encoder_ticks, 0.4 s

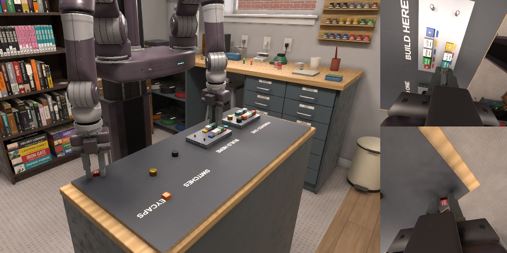R joints 46 38 38 92 0 10 -14, 301 -442 870, 1 -1 -100, -53 -85 0, 27. L joints -30 36 34 96 -9 15 -51, 371 21 898, 1 4 -100, -100 -1 -1, 17. Torso joints 803. Base. Camera 917 -755 1283, -60 69 -40, 75 66 1
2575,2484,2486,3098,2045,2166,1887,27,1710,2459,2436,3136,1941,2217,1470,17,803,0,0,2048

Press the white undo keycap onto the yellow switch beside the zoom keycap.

2574,2485,2484,3097,2043,2169,1890,27,1711,2475,2441,3125,1935,2208,1476,0,803,0,0,2048
